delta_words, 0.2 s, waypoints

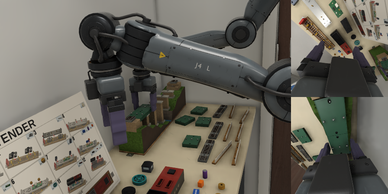R -38 390 1070, 0 100 0, -91 0 41, 66. L -92 252 570, 0 100 0, -31 0 95, 94. Base. Camera 516, -3 31 95, 100 9 0

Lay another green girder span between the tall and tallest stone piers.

R right 1 up 12 tipaway 0 open 3 L right 0
